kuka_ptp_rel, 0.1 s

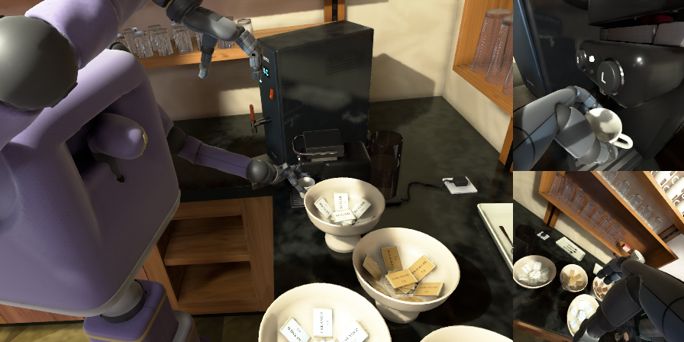R joints 119 1 -81 89 -98 99 -94, 408 71 1518, 0 0 -100, 100 0 0, 83, tips 17 -11 104, 26 92 107, 7 92 107. L joints 3 24 -10 73 -31 -48 137, 469 481 970, 68 0 -73, 0 -100 0, 51, tips 17 -6 105, 26 -73 106, 7 -73 106. Torso joints 628. Camera 626 -542 1728, -25 80 -55, 97 23 -11

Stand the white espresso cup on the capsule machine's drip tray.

L: PTP_REL {A1 0.14, A2 -0.11, A3 -0.03, A4 -0.32, A5 -0.17, A6 0.15, A7 0.12}
L: GRIP(36.6)
